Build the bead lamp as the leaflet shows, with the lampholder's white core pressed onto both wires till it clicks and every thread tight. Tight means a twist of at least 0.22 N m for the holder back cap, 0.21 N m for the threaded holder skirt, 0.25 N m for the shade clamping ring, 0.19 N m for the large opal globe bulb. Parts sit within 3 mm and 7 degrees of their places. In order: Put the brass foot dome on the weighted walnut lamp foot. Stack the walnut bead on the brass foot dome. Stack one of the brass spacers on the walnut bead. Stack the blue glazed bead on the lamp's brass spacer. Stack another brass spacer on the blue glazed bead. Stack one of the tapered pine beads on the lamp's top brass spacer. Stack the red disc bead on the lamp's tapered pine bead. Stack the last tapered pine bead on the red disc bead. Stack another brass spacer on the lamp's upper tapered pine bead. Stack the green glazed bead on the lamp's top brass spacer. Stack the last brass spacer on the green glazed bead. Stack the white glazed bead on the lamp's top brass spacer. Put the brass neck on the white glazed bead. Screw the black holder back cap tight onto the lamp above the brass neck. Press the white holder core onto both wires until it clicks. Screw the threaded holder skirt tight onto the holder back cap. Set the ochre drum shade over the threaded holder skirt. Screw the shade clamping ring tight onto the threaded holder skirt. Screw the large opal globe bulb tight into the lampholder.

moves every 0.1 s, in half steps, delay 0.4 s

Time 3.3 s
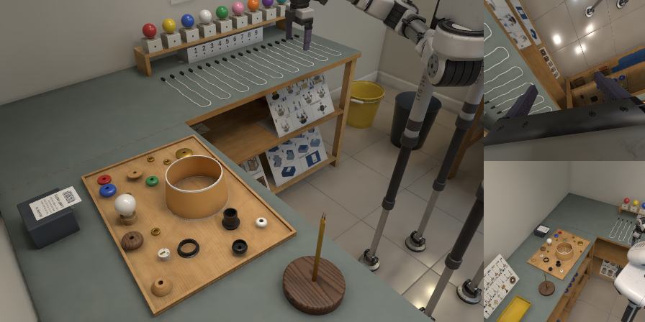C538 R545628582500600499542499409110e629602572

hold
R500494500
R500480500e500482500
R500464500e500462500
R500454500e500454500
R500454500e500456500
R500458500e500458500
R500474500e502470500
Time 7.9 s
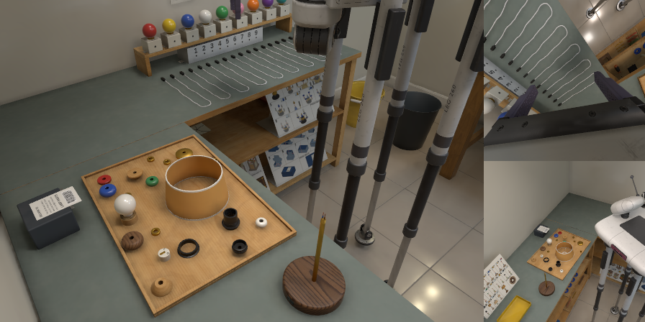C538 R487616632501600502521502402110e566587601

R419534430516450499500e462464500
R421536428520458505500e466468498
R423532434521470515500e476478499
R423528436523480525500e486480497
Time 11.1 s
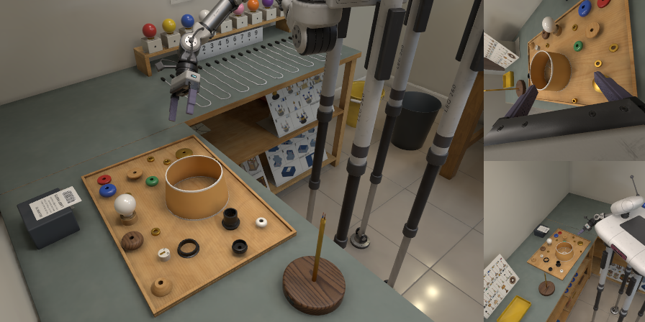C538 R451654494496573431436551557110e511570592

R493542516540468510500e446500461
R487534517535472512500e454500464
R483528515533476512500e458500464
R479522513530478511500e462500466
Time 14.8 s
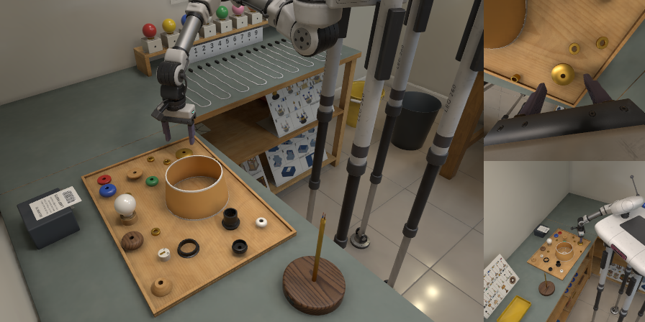C538 R445675500500600500403500526072e481571570

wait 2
R502518500
R502536498
R504548498
R504550498
R504542498
R502530498
R500520500
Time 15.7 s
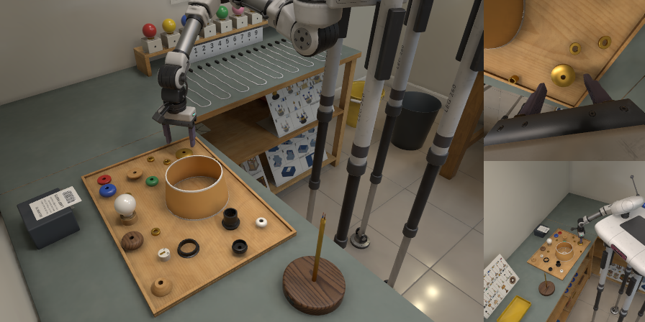C538 R445680500500600500404500526072e479575569

R500514500
hold
R500502500
hold
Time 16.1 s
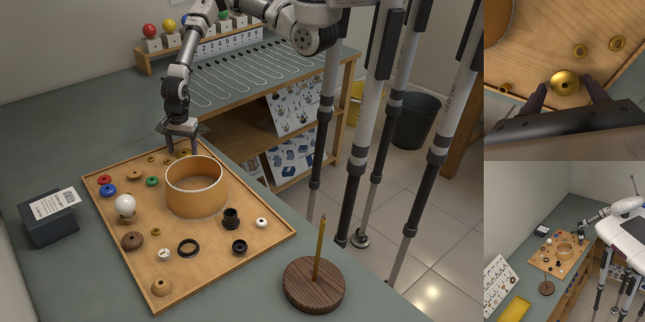C538 R446688500500600500403500526072e478580568

R500500500
R500500500500500500480
hold
hold
hold
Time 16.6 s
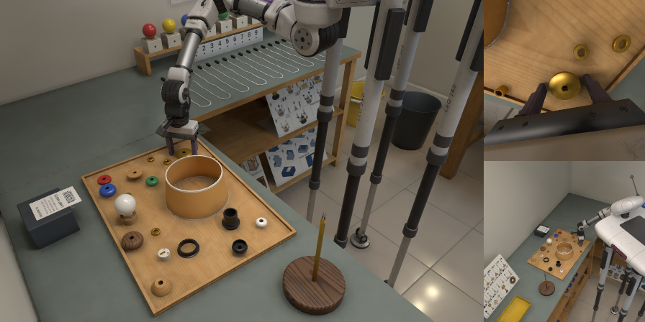C538 R446689500500600500404500526072e477580568

hold
hold
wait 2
R502496498500500500493
R508484492500500500504
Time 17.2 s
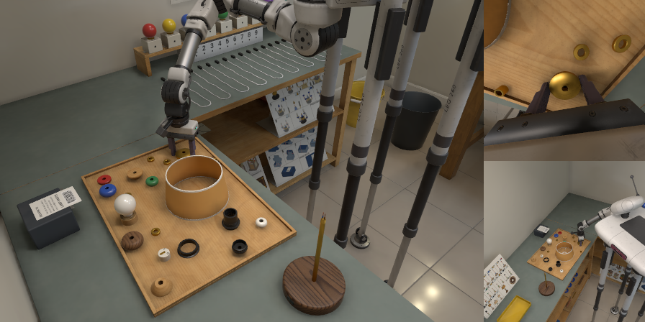C538 R446689500500600500404500526057e477580568

R521466483
R542448468
R562434453
R573428445
R577426442e499460482
R577426440e495488486
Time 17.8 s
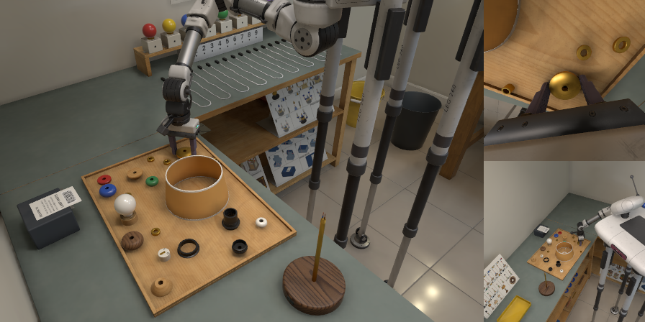C538 R448686498500600500404500526057e478578568

R577428440e489490479
R579430440e483490471
R579430438e476502465
R577432434e470498449
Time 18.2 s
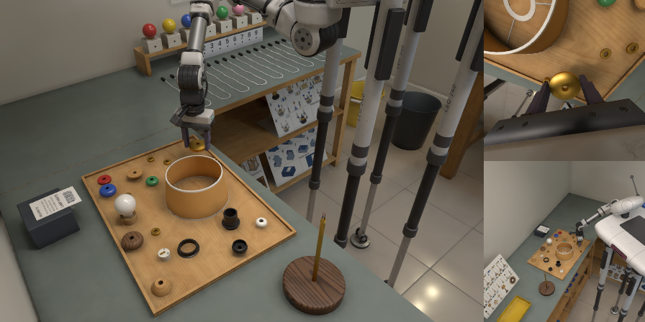C538 R464669486500600500404500526057e478568564

R575436429e465488430
R576440425e458506418
R576444421e458504404
R574450417e467484388
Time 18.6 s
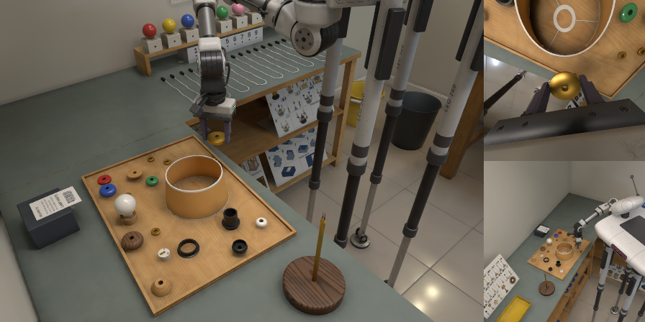C538 R481654472500600500404500526057e473566556

R572454413e470494374
R572460407e472512369
R568464405e486502365
R567470401e502486366
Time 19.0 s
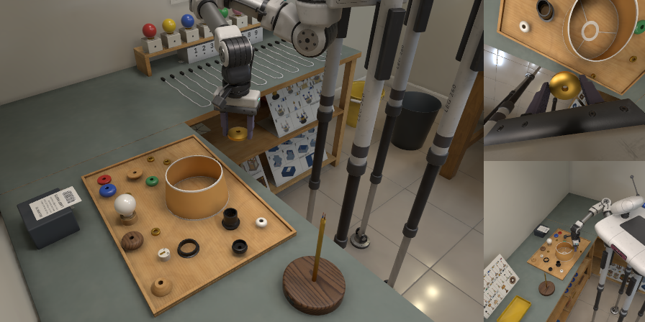C538 R497641456500600500404499526057e465564536

R565476399
R563482397e520502369
R557484393e520528373
R557488391e532526377
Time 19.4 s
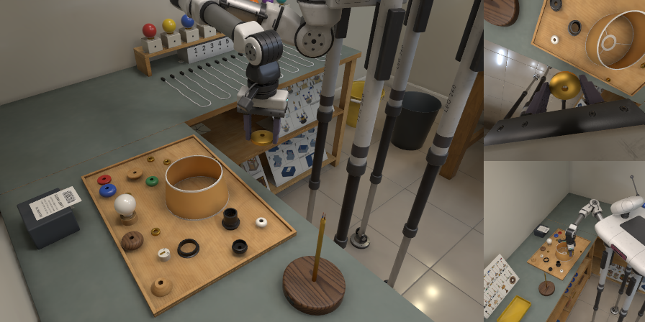C538 R511633437500600501404500526057e462564507

R555490390
R553490390498500500500
R547492394
R532496409
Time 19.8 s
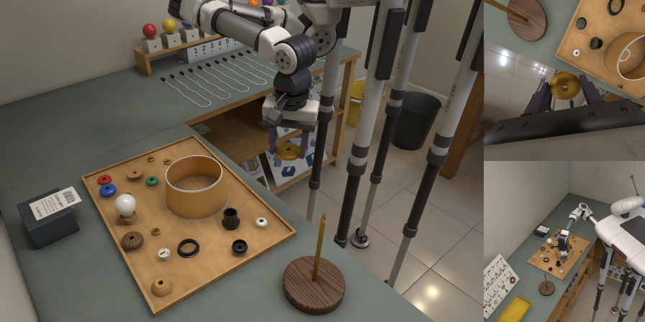C538 R525629414500600501404500526057e468567479

R517500429
R502502452
R495504470
R493504482
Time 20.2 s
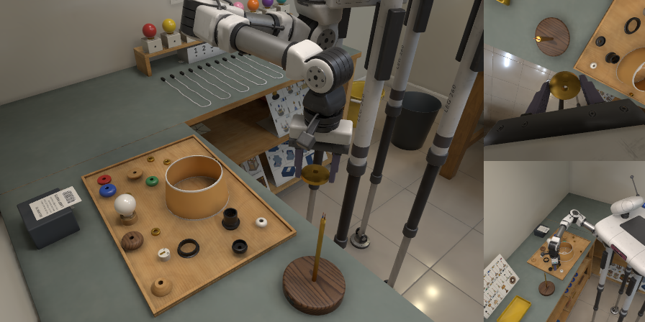C538 R534627394500600501404500526057e477567463

R496502490
R498502494
hold
R498500500
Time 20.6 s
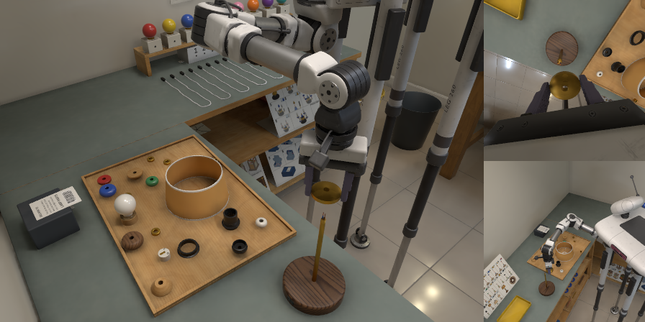C538 R536628382500600500403500526057e483568455

hold
hold
hold
hold
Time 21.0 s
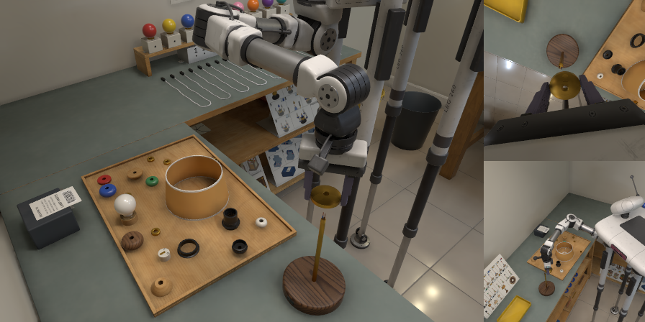C538 R536628381500600500404500526057e483569454

R498502490
R497502478
R495506470
R495508470
R495508478
R497504488
R498502494
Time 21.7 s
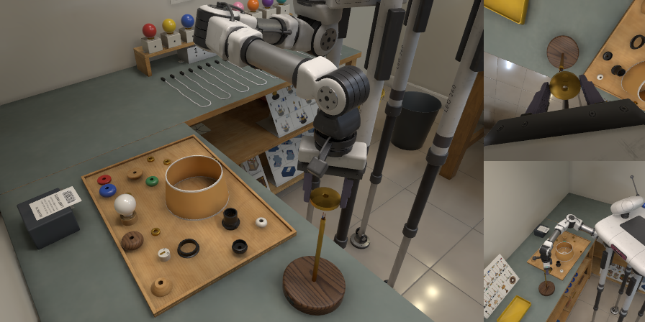C538 R535629378500600500403500526057e485569452

hold
hold
hold
hold
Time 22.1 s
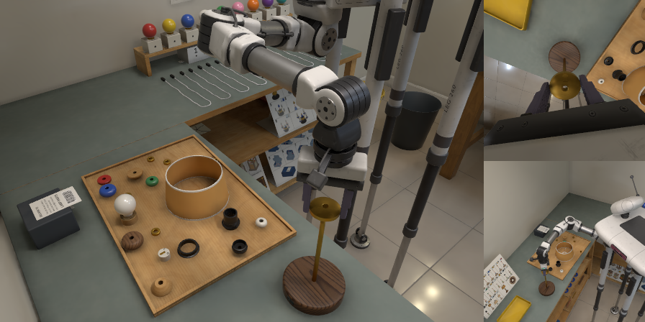C538 R535630374500600500403500526057e486570450

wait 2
R500502500
R500506500
R500514500
R500520502
R500524502
R498526500498500500500
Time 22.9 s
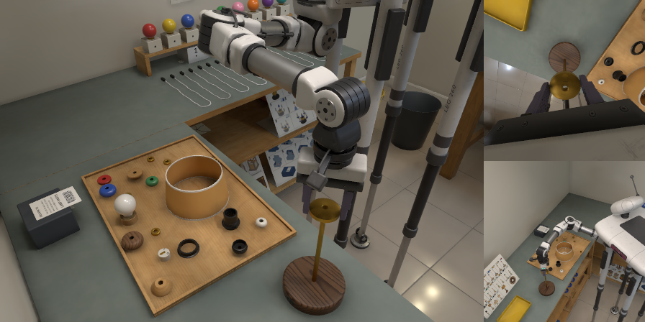C538 R535631374500600500404500526057e486571450

R500534498490500502500
R498542500482500505500
R498538500472500509500
R500530500465500510500
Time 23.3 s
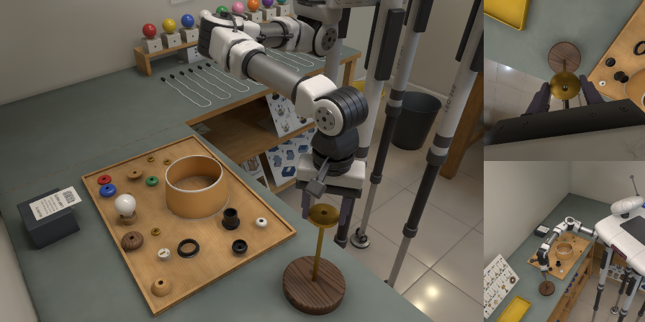C538 R535635374500600499403500526057e485573450

R498526500461500510500
R498526500461500510500
R498524502461500510500e479508523
R498524502463500510500e481512519
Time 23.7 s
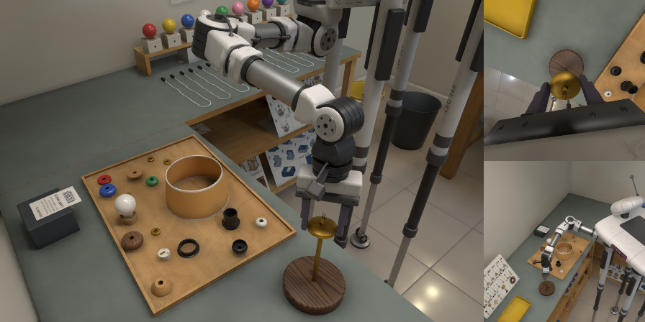C538 R534643374494598480404500526057e481574454

R498530502463500510500
R498534502463500510500
R498544502468500509500
R498560502474500507500
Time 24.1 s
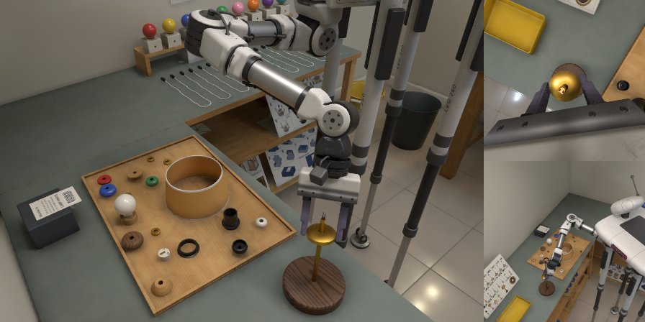C538 R534648373487587453404500526057e477574460

R500580502484500503500
R500594502e505564486
R500598502e511558482
R498592502
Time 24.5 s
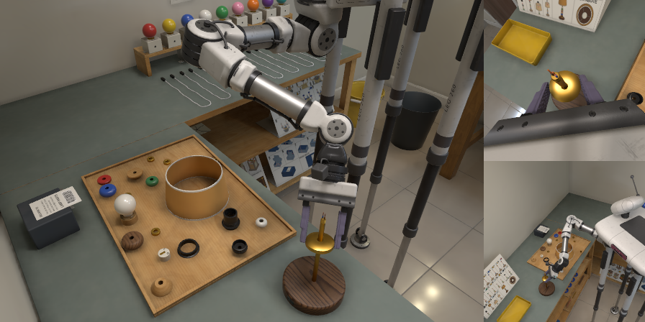C538 R534654373483574435403500526057e475579460

R498574500
R500554500
R500534500
R498524500
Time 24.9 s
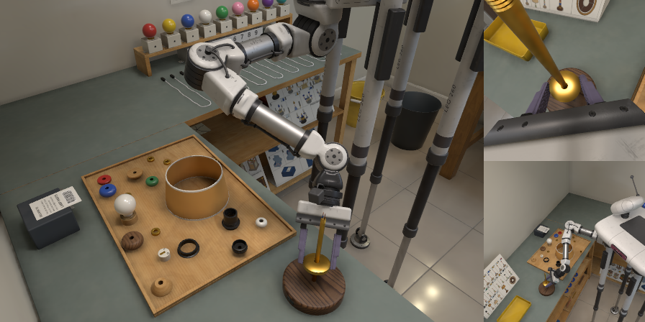C538 R534674374482570431403500526057e475596458

hold
hold
R500504500
hold
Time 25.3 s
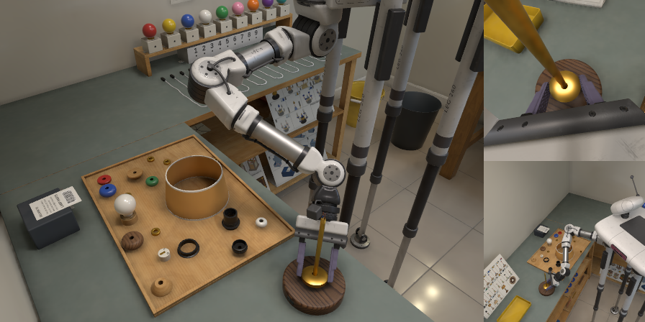C538 R534682374482571431403500526057e476602457

R500500500
hold
hold
hold
R500500500500500500514
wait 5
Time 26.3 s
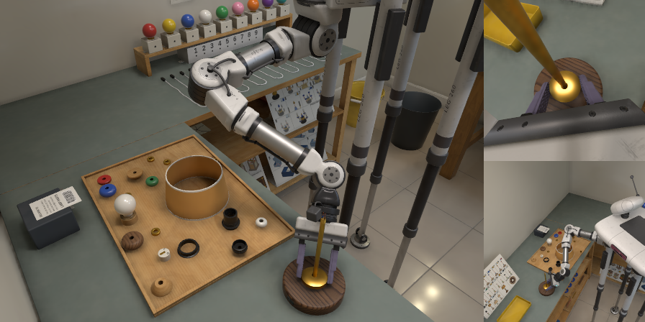C538 R534683374482571432403500526057e476602457

hold
R497494518502502500500
R492484540504502500500
R460480550510506498500e468466541
R418484550516510495500e457448562
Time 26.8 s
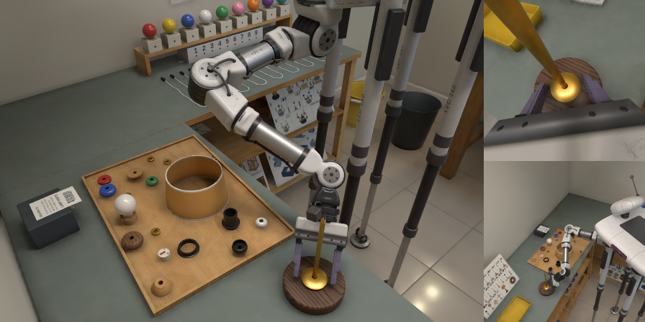C538 R534683374482571432403500526071e476602457

R388490545522512493500
R380494540524514491500e463438574
R380496534522514491500e473440567
R380496530522514491500e481444559
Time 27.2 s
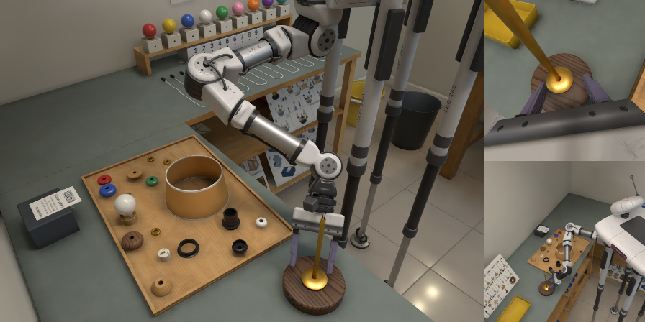C538 R529680382481574436404500529071e470596466

R379498528522514491500e486452553
R379496528522514491500e492456544
R379498528523512489500e494464538
R379498526523512489500
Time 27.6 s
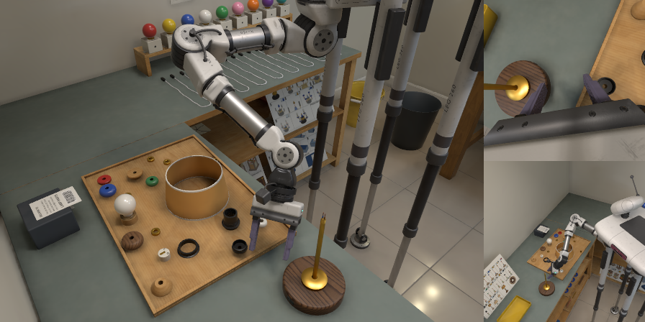C538 R504678390480585451408500538071e463583481

R379496524521514489500
R381498524521514489500
R381500526521514487500
R381500526521514487500
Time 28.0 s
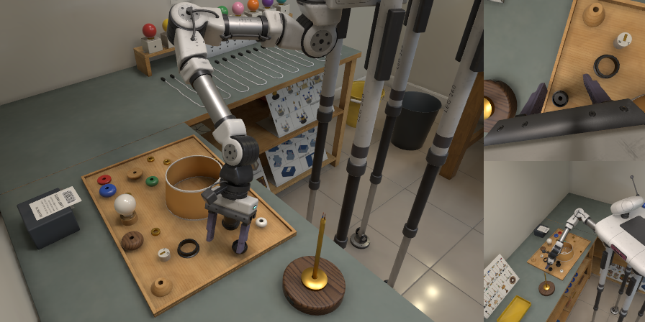C538 R478678396483593467412500547071e462576489

R383502527521514487500
R385504525521512487500
R403506522517510489500
R423506516512508491500
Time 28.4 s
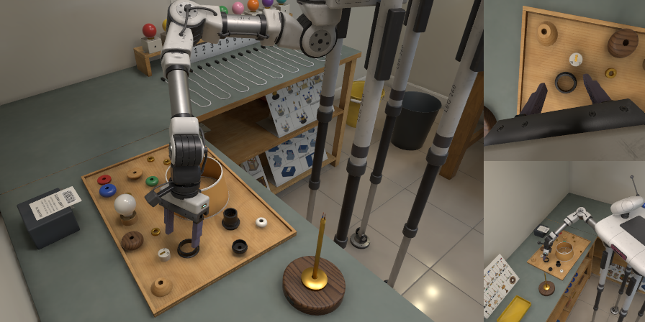C538 R455677401488598481416500555071e461578492

R449510510508506494500
R472512507504504498500
R488514503502502500500
R494510502
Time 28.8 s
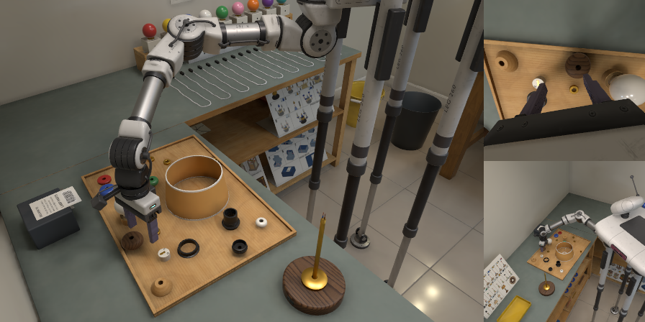C538 R430678406498600497422500563071e461589487

hold
R500502498
hold
hold
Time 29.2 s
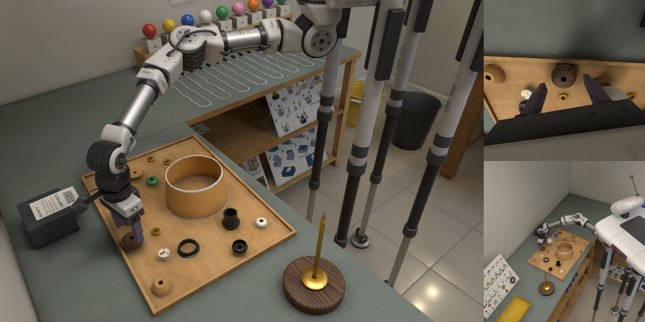C538 R424680408501600500424500565071e461592484

hold
hold
hold
R502516500
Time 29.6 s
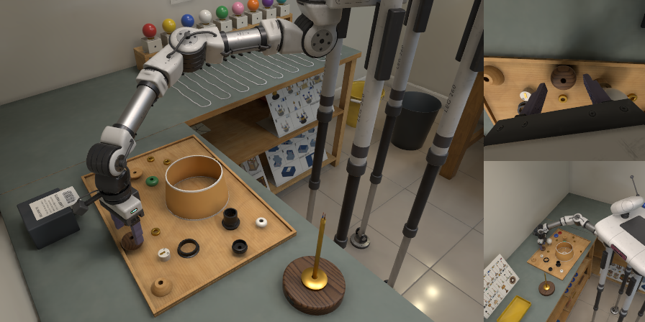C538 R424681407500600500424500565071e462592484

R504532500
R504536500
R500528498
R500520500
R500514500
hold
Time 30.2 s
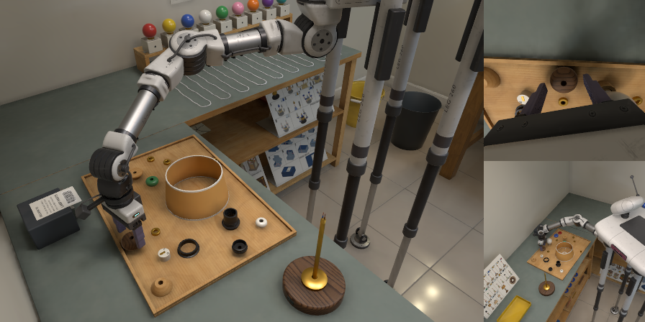C538 R425686407500600500424500565071e462595484

R500502500
hold
hold
R500500500500500500480
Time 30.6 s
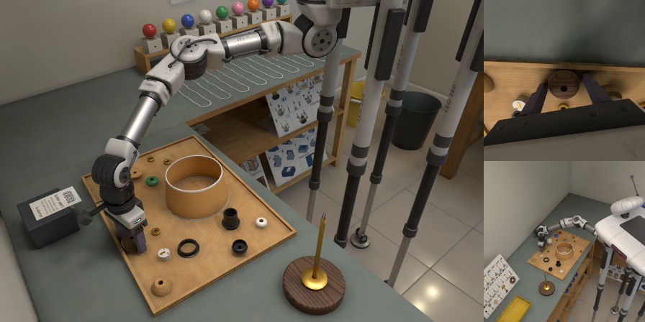C538 R425689407500600500424500565071e462597483

hold
hold
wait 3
R502498500
R514486499500498500494
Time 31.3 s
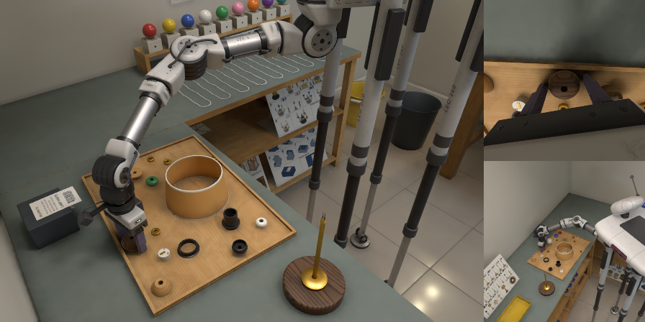C538 R425689407500600500424500565067e462597483

R530470495500496500500
R560454491500494500500
R587444486500490500500
R603440485500488500500
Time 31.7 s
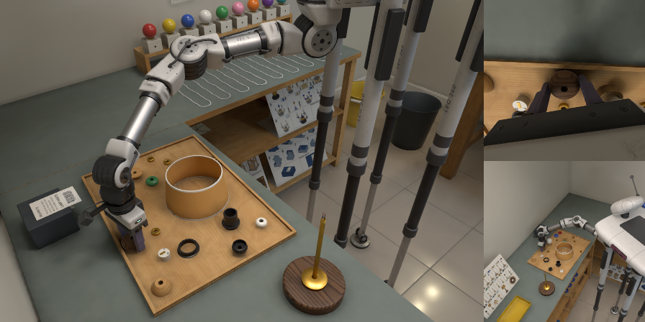C538 R426689407500600500424500565054e462597483

R609440485500488498500
R611440485502488498500
R611440485502488498500
R611440483500488498500
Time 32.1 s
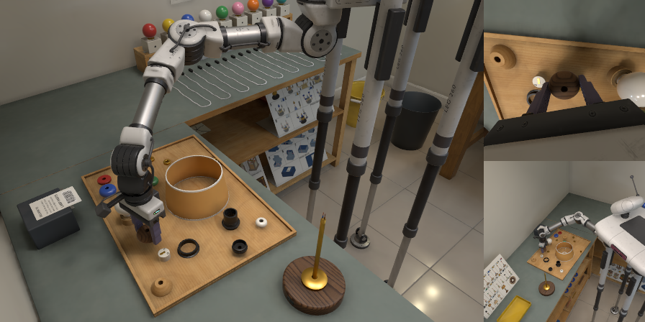C538 R442677405499600500420500559054e461585487

R611442483500488498500
R611442483500488500500
R611442483500488500500
R611442483502488498500e517480473
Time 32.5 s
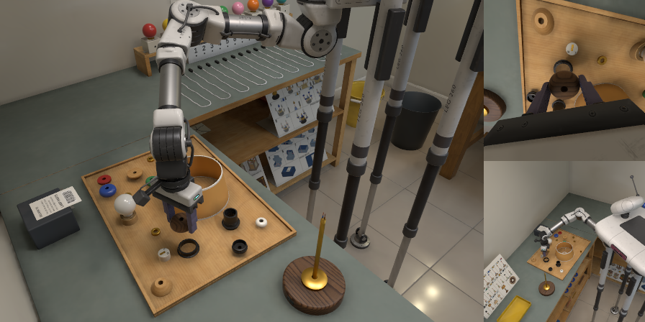C538 R465665401500600500415500552054e463574486

R609442483502488498500e515490471
R609444483500488498500e516496467
R609442481500488500500e516502461
R609442479500488500500e524496453
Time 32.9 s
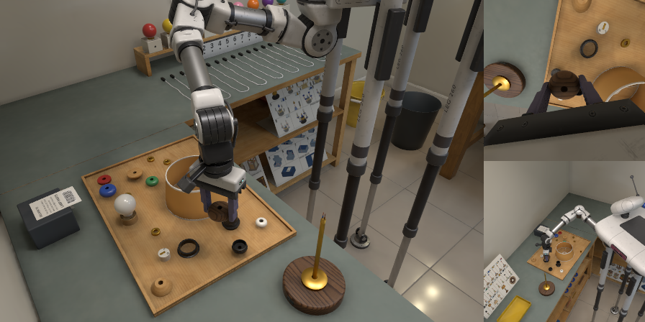C538 R489652398500600500410500544054e467566481

R607444477500488500500e529500445
R607444475500488500500e533508439
R603448473500488498500
R583458470500490498500
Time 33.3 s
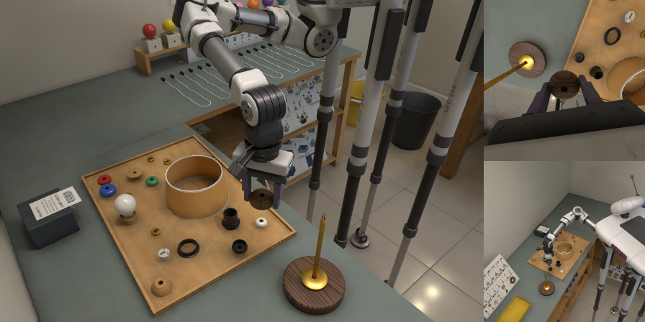C538 R509641394500600500407500537054e470565476

R562470469500492500500
R531484471
R509498474
R497504482
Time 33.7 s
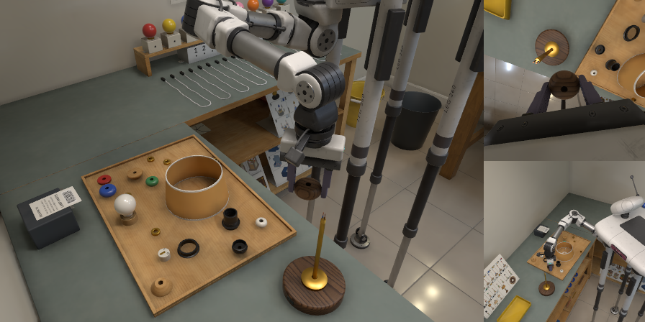C538 R533629388500600500404500528054e479565461

R497502488
hold
R498500498
hold
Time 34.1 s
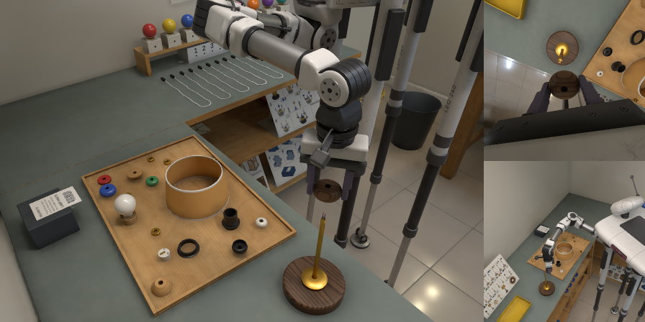C538 R537627383500600500404500526054e484565455

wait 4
R498502490
R495504480
R493508474
R493510472
R495512480
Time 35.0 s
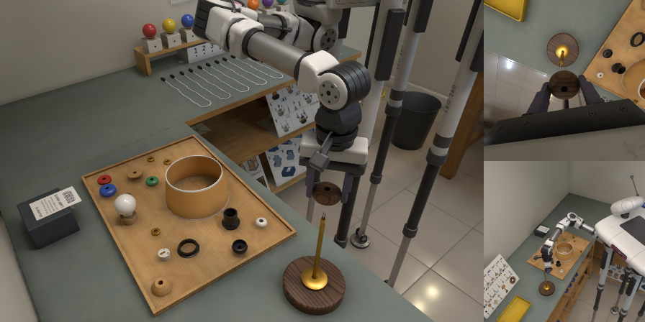C538 R536627382500600500404500526054e484565455

R499514488
R500518494
R500522498
R500524500
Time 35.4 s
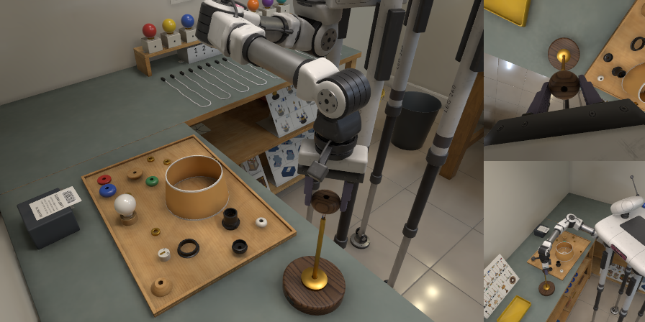C538 R535629376500600500404500526054e486567452

R500526500498500500500
R500534500490500502500
R498544498480500505500
R498542498468500509500
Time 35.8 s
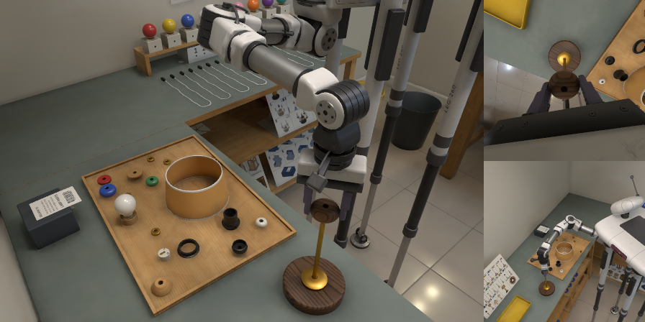C538 R535633375500600500404500526054e486569451

R498536498461500510500
R498532498459500510500
R500530496459500510500
R500528498459500510500
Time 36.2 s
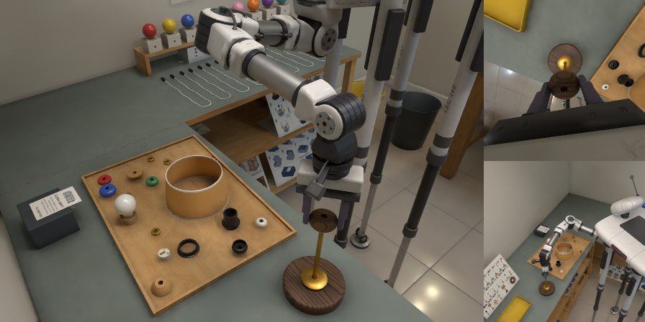C538 R535640375498600493404500526054e484571452

R500528498459500510500
R500532498459500510500
R500538498461500510500
R500560500472500509500
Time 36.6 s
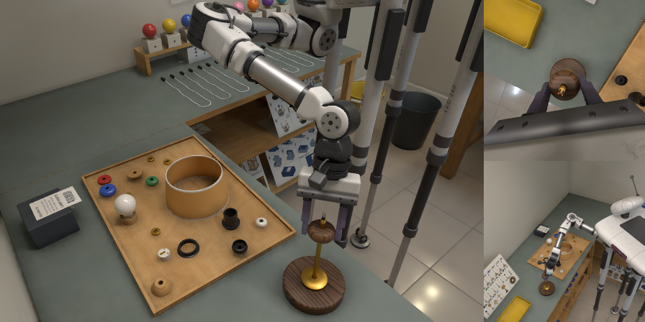C538 R535647374490593464404500527054e480569458

R500582500482500505500
R500594500
R500594500498500502500e509568480
R500578500
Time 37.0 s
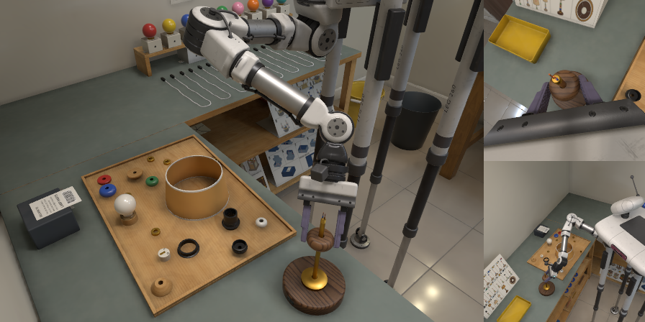C538 R534653374483577438404501527054e477574459

R500558500
R500540500
R500526500
R500514500
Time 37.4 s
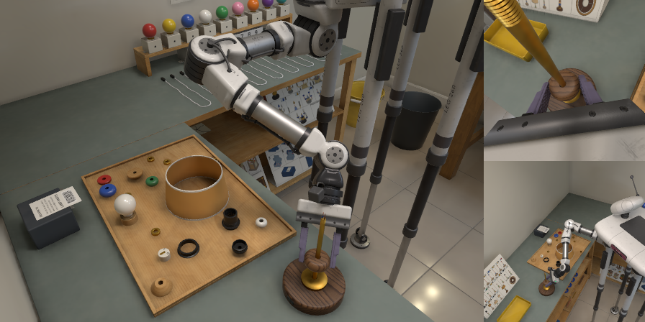C538 R534671374482570431404501527054e476589457

hold
hold
R500500500500500500500
hold
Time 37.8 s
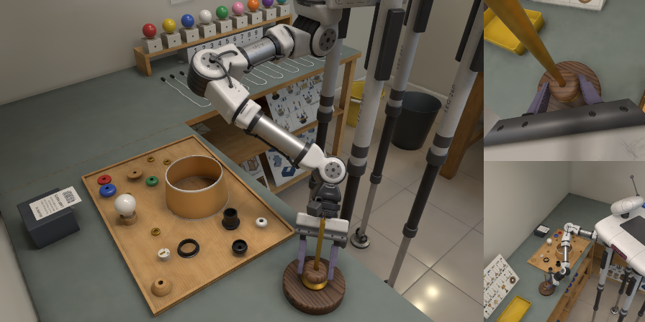C538 R534679374482570431404501526054e477596456

hold
hold
R500500500500500500500
hold
hold
